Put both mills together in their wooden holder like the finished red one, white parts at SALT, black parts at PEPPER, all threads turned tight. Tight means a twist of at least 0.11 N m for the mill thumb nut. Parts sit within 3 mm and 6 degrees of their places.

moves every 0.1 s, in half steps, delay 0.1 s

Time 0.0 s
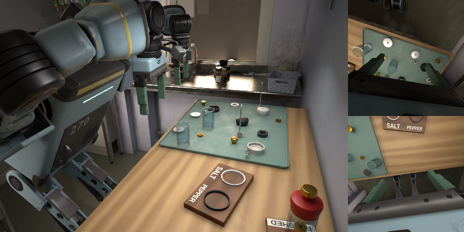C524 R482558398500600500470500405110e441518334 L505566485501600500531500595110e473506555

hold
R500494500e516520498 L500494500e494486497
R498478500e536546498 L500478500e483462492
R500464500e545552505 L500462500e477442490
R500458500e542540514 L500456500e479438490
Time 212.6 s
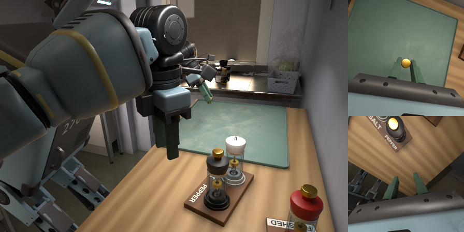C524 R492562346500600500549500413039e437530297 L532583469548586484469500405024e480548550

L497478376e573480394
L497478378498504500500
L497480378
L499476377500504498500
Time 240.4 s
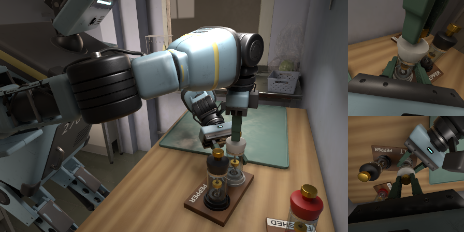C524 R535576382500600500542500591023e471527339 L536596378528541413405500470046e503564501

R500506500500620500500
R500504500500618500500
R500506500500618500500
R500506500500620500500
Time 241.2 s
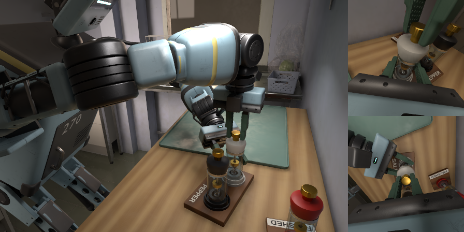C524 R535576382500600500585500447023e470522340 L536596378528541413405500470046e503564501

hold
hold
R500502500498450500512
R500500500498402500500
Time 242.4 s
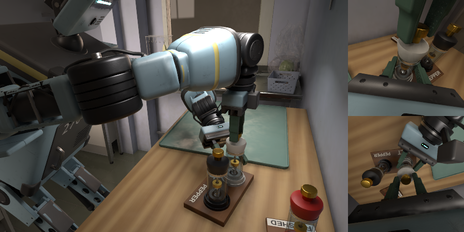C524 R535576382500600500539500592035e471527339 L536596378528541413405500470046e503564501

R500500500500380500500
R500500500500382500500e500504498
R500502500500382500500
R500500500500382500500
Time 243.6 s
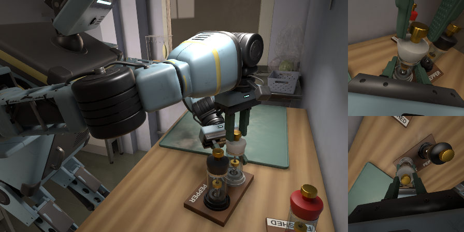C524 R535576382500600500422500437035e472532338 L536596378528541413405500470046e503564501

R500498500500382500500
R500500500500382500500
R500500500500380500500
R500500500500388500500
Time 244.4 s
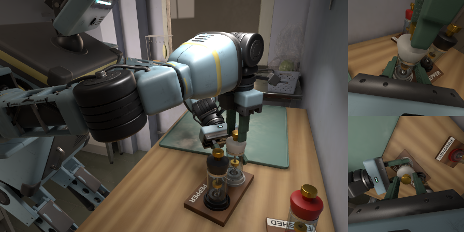C524 R535576382500600500540500408035e472534338 L536596378528541413405500470046e503564501

hold
R500504500500550500481
R500506500500598500500
R500506500500616500500e500496498
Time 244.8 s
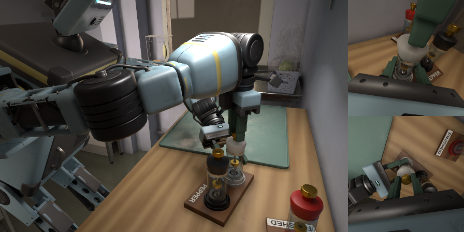C524 R535577382500600499517499401024e472534338 L536596378528541413405500470046e503564501

R500504500500616500500
R500506500500618500500
R500506500500618500491
R500504500500618498500e498494498
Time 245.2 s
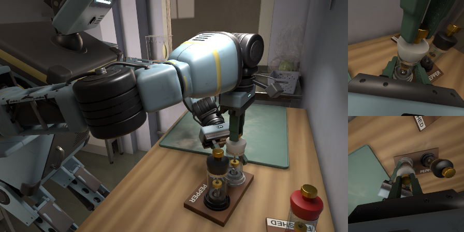C524 R535577382499600500436499423023e472533339 L536596378528541413405500470046e503564500

R500504500500618500500
R500504500500618500500
R502506500500618500500
R500506500500618500500
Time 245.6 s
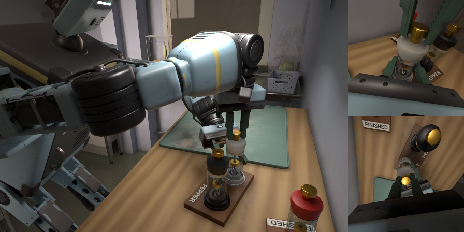C524 R535577383499600500400499500023e472532339 L536596378528541413405500470046e503564501

R500506500500618498500e498488498
R500506500500618498500
R502506500500618500500
R502506500500618500500
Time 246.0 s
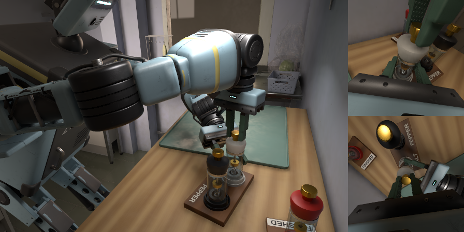C524 R535577382500600500436500577023e472529338 L536596378528540413405500470046e503564501

R500506500500618500500
R500506500500616500500
R500506500500616500500
R500506500498618500500
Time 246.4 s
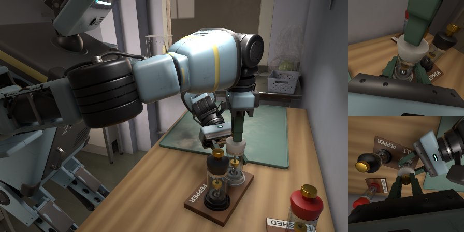C524 R535577382500600500517500599023e471528338 L536596378528540413405501470046e503564501

R500506500498618500500
R500506500500618500500e498488502
R500506500500610500500
R500506500500570500500
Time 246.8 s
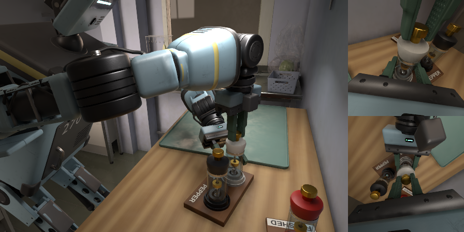C524 R535577382500600500586500551023e471526339 L536596378528541413405501470046e503564501

hold
hold
hold
R500504500500526500500
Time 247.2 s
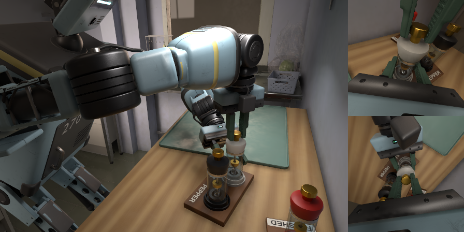C524 R535577382500600500595500532023e471525339 L536596378528541413405501470046e503564501

R500504500500552500500
R500506500500562500500
R500504502500564500500
R500504502500564500500
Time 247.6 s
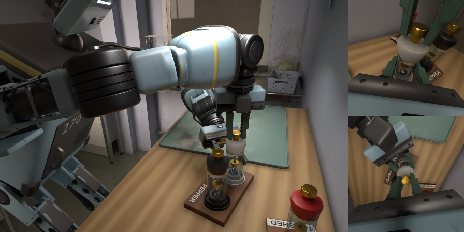C524 R535577382500600500600500497023e471525339 L536596378528541413405501470046e503564501

R500504500500564500500
R500504500500564500500
R500504500500560500500
R500504500500538500500
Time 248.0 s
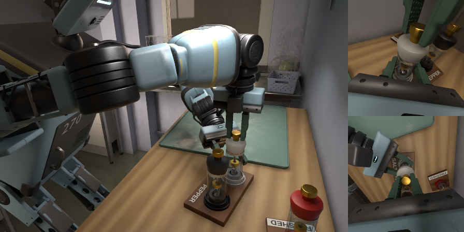C524 R535577382500600499588500452023e470524339 L536596378528541413405501470046e503564501

hold
R500504500
hold
R500500500
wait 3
R500500500500500500516 L500498500500498500524
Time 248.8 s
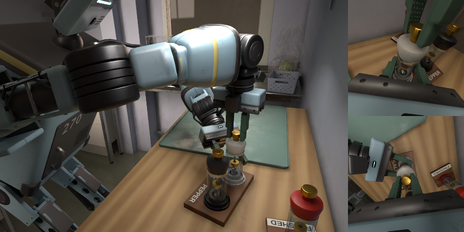C524 R535577382500600500582500442023e470523340 L536596378528541413405500470046e503564501

hold
L500502500
hold
hold
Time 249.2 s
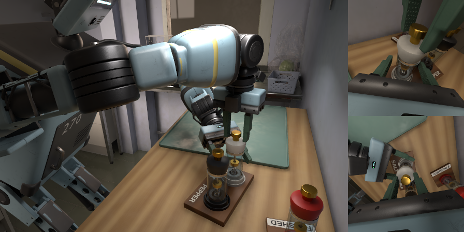C524 R535577382500600500582500442039e470523340 L536595378528541413405501469070e503564501

R500492500 L497498508
R500482500 L494492519
R500462502 L490484535
R500448502 L485476548
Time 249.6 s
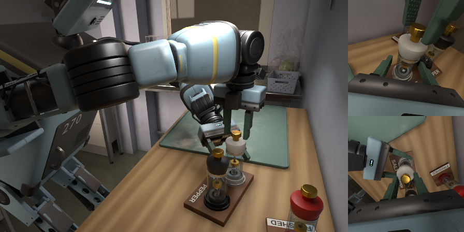C524 R535574382500600499582500442039e470523340 L535594381528541413405500469070e503564503

R498448500 L481464562506500501500
R494460497 L477454571517502504500e495426563
R476472484 L476448575523502508500e492404559
R455482473 L476446577525500509500e487404550
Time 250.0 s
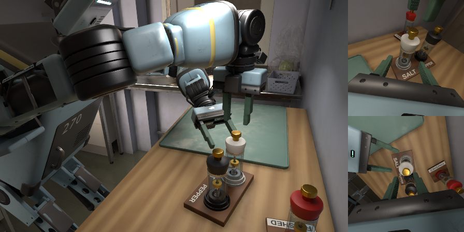C524 R534564382500600499582500443039e469518341 L531586395527547416405501469070e501557515

R429488459 L477452567525500507500e484420540
R412492451 L482460554521502506500
R406494446 L488472538515502504500
R406500446e429488417 L492484523510500503500
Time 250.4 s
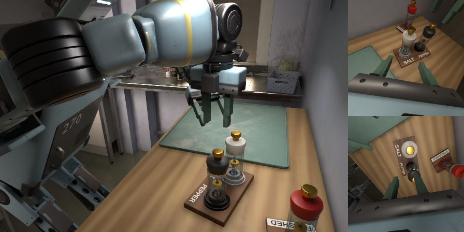C524 R518562373501600499582499442039e460515326 L527576408525561425405501469070e498540524

R417500455e433482437 L495492511
R434500463e439474456
R453500475e455478473
R472500485e472486485 L502500500
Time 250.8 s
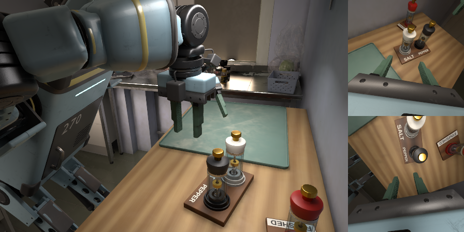C524 R502562363501600499582499442039e446511312 L526575410524564427405501469070e497538526

R487502491500500502500
R496500496
hold
hold
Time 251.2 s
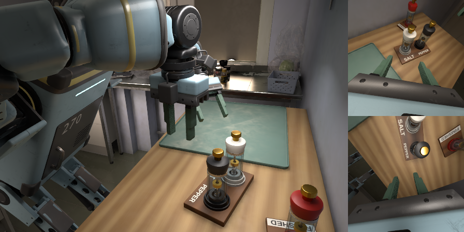C524 R499562361500600500582500442039e442509309 L526575410524564427405501469070e497538526

hold
hold
hold
hold
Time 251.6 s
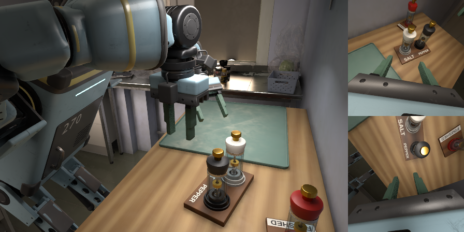C524 R499562361500600500582500442039e442509309 L526575410524564427405501469070e497538526

hold
hold
hold
hold
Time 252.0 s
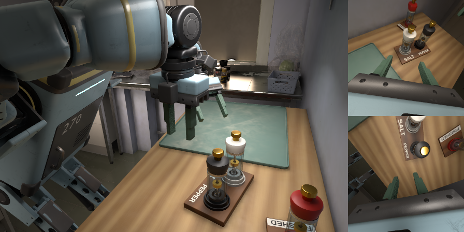C524 R499562361500600500582500442039e442509309 L526575410524564427405501469070e497538526

done
